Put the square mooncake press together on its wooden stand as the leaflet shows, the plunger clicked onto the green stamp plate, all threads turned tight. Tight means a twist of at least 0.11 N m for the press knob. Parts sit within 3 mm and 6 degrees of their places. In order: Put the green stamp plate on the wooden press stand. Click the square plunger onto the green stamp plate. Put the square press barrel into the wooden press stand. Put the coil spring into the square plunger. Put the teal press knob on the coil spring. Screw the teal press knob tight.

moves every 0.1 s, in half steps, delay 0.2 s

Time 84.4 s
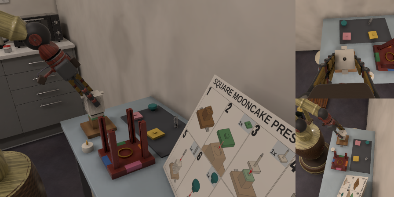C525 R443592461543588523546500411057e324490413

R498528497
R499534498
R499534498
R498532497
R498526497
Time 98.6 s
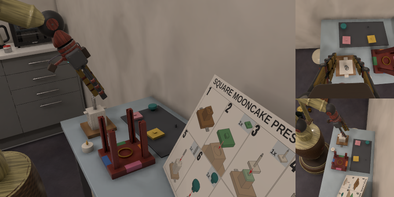C525 R451588467538591514548493412057e336487416

R547512519490466507500
R546512521490466507500
R547510522490468507500
R548510521490468507500
R548510521490466507500
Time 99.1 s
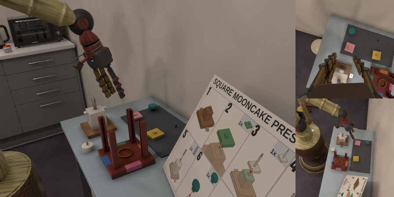C525 R464591473525596514574491433057e357486425

R548512521490466507500
R547512519491466504500
R547512519489466506500
R548510521490468507500
R550510523490468507500
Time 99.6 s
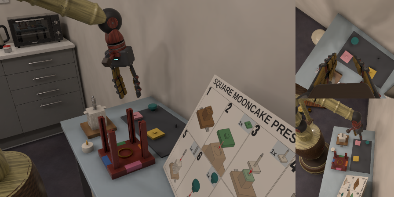C525 R478595479513598511592492460057e378490434

R548512521490466507500
R546512521490466507500
R542510519492470506500
R534508515492476503500
R524504509494482502500
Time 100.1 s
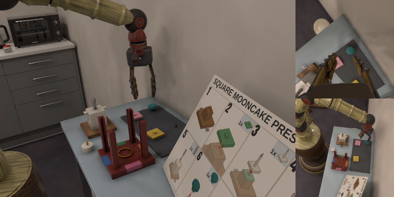C525 R491599485503600504600498492057e397497443

R516500505498488501500
R506498501500494500500
hold
hold
hold
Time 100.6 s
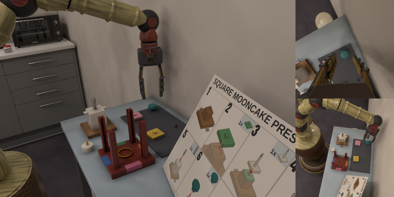C525 R497601488499600499600501507057e405502447

R500506497
R500516497
R498528497
R496536498
R499538498
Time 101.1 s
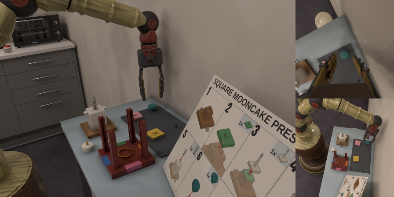C525 R498603488499600500600501507057e406503447

R499532498
R498524497
R498514497
hold
hold
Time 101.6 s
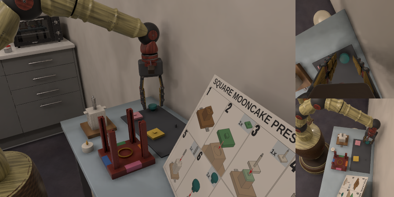C525 R497612488499600499600501507057e408505448

hold
hold
R499496498500500500473
hold
hold
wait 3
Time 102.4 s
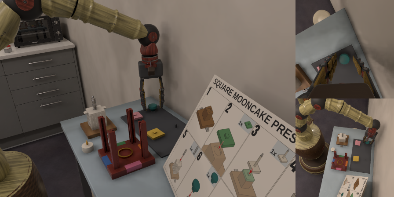C525 R497613489499600499600501507054e408505448

hold
hold
hold
hold
R498490497
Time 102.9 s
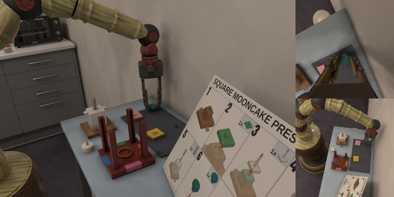C525 R497613489499600499600501507036e408505448

R496480495500498500500
R492464493500494500500
R488450491500486500500
R480436487500478500500
R474428485500470500500
R467424483500466500500
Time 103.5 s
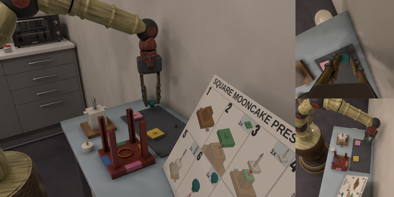C525 R496607488500600499599500512036e405503447

R467424483500464500500
R466424481500464503500
R466426481500462503500
R464432479500462500500
R459438476500462500500
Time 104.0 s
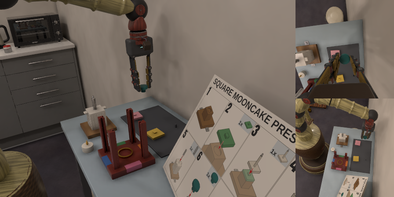C525 R488587484500600500591500542036e394495442

R449452473498464501500
R441468469500464503500
R433482465500462503500
R431492462500462500500
R428498462500464500500
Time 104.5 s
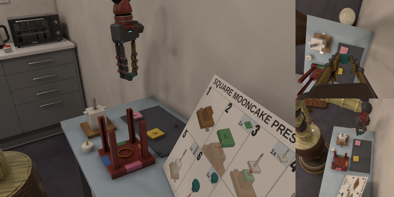C525 R476574478500600499571500571036e381489436

R427502460500464503500
R428508462500462503500
R429512463498464501500
R436512465500468500500
R447510470500472500500
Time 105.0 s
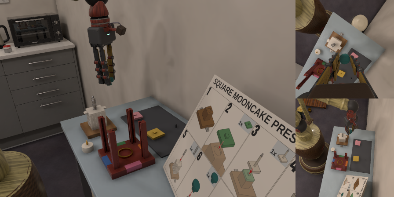C525 R457575468500600500542500591036e363485428

R460508477500480503500
R476504485500488503500
R490500493498494501500
hold
R498498497500500500500
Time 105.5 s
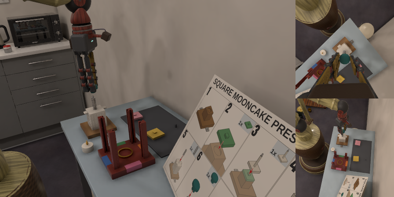C525 R445578462500600500520500598036e351485423

hold
hold
R499500498
R499504498
R498510497
